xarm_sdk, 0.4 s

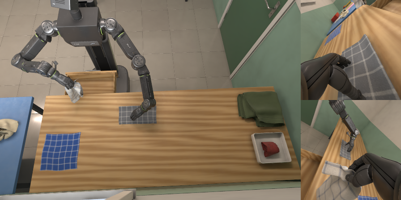R 435 -85 1034, 4 7 -100, 41 91 8, 0, tips 14 37 103, 18 48 105, 3 46 104, -11 43 102, -24 45 92. L 596 354 802, 0 0 -100, -34 94 0, 81, tips 12 10 103, 18 -89 104, 3 -90 105, -11 -91 102, -23 -85 87. Base. Camera 1063 432 2217, -38 2 -92, 5 100 0
right.set_servo_cartesian([435.2, -85.0, 1033.6, 175.5, 0.3, 155.8])
right.set_gripper_position(0)
right.move_thumb(13.6, 36.9, 102.6)
right.move_index(17.7, 48.4, 105.0)
right.move_middle(3.4, 46.2, 103.9)
right.move_ring(-10.6, 43.4, 102.3)
right.move_little(-23.7, 44.9, 91.7)
left.set_servo_cartesian([595.7, 353.9, 802.3, -180.0, 0.2, -160.2])
left.set_gripper_position(850)
left.move_thumb(12.2, 10.4, 103.3)
left.move_index(18.0, -88.8, 104.3)
left.move_middle(3.0, -89.8, 105.5)
left.move_ring(-10.7, -90.6, 102.5)
left.move_little(-23.0, -85.1, 87.2)
base.move(0.0, 0.0, 0.0)

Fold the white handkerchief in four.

right.set_servo_cartesian([383.2, -49.1, 1033.2, 177.2, -0.1, 169.1])
right.move_thumb(14.1, 48.4, 97.1)
right.move_index(17.1, 40.0, 101.3)
right.move_middle(3.6, 45.1, 103.1)
right.move_ring(-10.6, 43.3, 102.3)
right.move_little(-23.6, 44.9, 91.7)
left.set_servo_cartesian([595.5, 354.0, 802.3, -180.0, 0.2, -160.2])
left.move_index(18.0, -89.5, 104.4)
left.move_middle(3.0, -90.0, 105.5)
left.move_ring(-10.6, -90.5, 102.5)
left.move_little(-23.3, -87.6, 85.6)
base.move(0.2, 0.0, 0.0)
